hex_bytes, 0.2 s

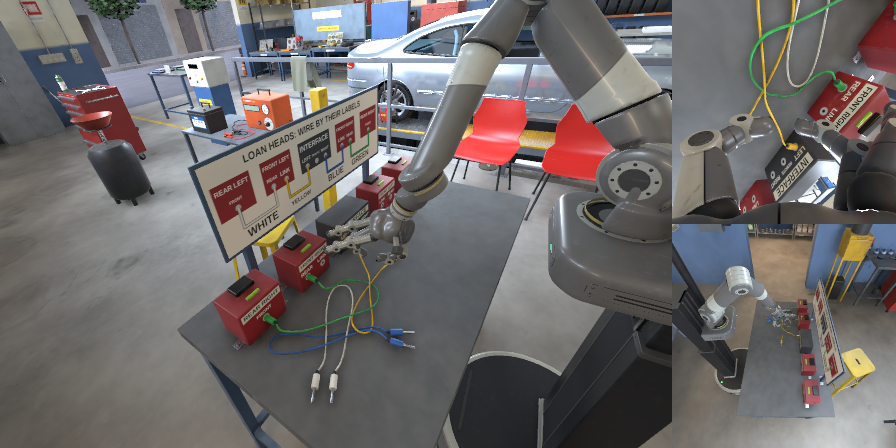R 49 564 625, -41 90 14, -91 -42 4, 25, tips 0 -25 158, 30 125 157, 0 23 160, -30 124 157. Base. Camera 679, -5 58 81, 100 8 0

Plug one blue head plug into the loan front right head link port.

9427AB7C0819840B62D63800800800800800800800800800800800800800800800
